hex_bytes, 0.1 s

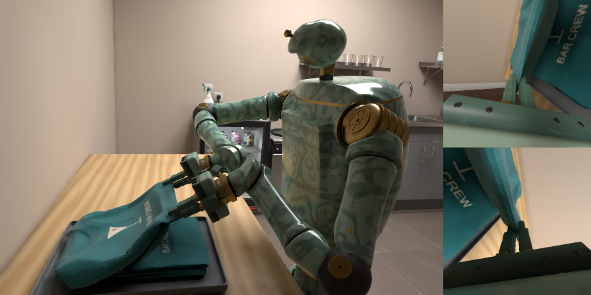R -143 355 938, -88 47 7, -48 -87 -11, 8. L -94 351 731, -87 48 -6, 47 87 12, 7. Base. Camera 523, 1 24 97, 100 -5 0

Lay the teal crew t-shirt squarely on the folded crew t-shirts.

7FB7927F88047F07FEEFE80786B7F27ED7FC802F0D800800800
